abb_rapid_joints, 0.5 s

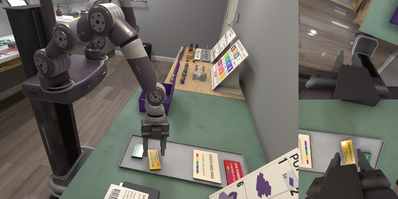R joints 12 46 7 94 -22 28 81, 506 -322 55, 7 -20 -98, -96 -29 -1, 53. L joints 46 11 13 137 1 19 -42, 232 365 125, 0 0 -100, 8 -100 0, 28. Torso joints 684. Base. Camera 563 -820 574, -15 85 -51, 98 20 5
T_ROB_R: MoveAbsJ [11.7,46.5,7.0,93.9,-22.3,28.2,80.6], vmax, fine, tool0;
T_ROB_R: g_MoveTo 53.0;
T_ROB_L: MoveAbsJ [46.0,10.8,13.3,137.3,0.6,18.7,-42.0], vmax, fine, tool0;
T_ROB_L: g_MoveTo 28.3;
Set_torso [684.5];
Set_base [0.0,0.0,0.0];

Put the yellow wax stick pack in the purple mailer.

T_ROB_R: MoveAbsJ [11.6,50.3,8.7,91.6,-25.0,25.1,83.8], vmax, fine, tool0;
Set_base [0.1,-0.2,0.0];
